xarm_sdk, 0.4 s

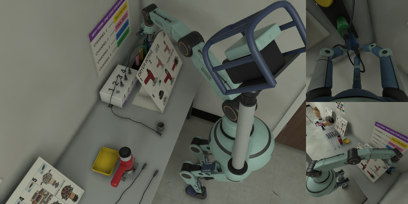R 617 -425 135, 20 -27 -94, 56 -76 34, 34, tips 0 -26 147, 21 12 147, -21 12 147. Base. Camera 53 814 1276, 23 -54 -81, -92 -39 0
arm.set_servo_cartesian([617.5, -424.5, 135.1, 160.2, -0.1, 36.5])
arm.set_gripper_position(204)
arm.move_thumb(0.0, -26.4, 147.4)
arm.move_index(21.4, 12.4, 146.8)
arm.move_middle(-20.9, 12.0, 146.9)
base.move(0.0, 0.0, 0.0)

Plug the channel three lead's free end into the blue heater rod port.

arm.set_servo_cartesian([616.5, -427.2, 135.2, 160.2, -0.1, 36.5])
arm.set_gripper_position(127)
arm.move_thumb(0.0, -19.5, 146.4)
arm.move_index(16.4, 9.4, 146.8)
arm.move_middle(-15.9, 9.0, 146.9)
base.move(0.1, 0.1, 0.0)
